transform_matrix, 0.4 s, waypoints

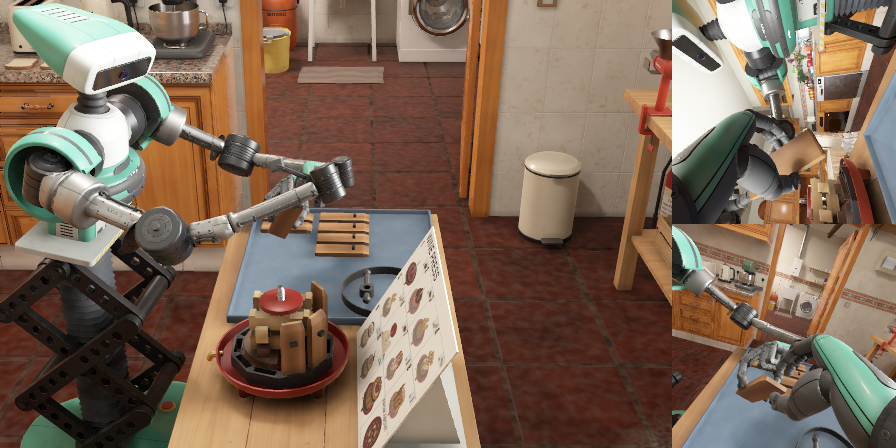R 531 -54 263, -43 36 -83, 0 92 40, 30, tips 15 25 124, 24 69 126, 7 69 125, -10 40 66, -21 39 60. L 486 -10 182, -1 -94 -35, 91 14 -40, 39, tips 15 -19 124, 24 -73 126, 7 -73 125, -10 -42 56, -22 -42 51. Base. Camera 900 -1619 1030, -16 87 -46, 98 18 0
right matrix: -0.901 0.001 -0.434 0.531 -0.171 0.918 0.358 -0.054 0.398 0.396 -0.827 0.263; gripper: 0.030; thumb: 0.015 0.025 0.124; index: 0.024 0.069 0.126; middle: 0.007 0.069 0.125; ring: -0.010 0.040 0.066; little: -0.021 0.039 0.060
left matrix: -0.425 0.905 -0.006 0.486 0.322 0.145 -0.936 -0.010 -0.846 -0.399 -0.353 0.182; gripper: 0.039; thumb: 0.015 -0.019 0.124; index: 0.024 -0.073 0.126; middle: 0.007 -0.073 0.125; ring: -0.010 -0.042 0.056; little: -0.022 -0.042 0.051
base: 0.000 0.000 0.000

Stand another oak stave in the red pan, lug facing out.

right matrix: -0.901 0.001 -0.434 0.530 -0.172 0.917 0.359 -0.053 0.399 0.398 -0.826 0.262; gripper: 0.029; ring: -0.010 0.040 0.065
left matrix: -0.427 0.904 -0.006 0.486 0.323 0.146 -0.935 -0.011 -0.845 -0.401 -0.354 0.182; gripper: 0.024; thumb: 0.016 -0.034 0.122; index: 0.023 -0.066 0.124; middle: 0.006 -0.066 0.123; ring: -0.011 -0.042 0.056; little: -0.021 -0.041 0.051
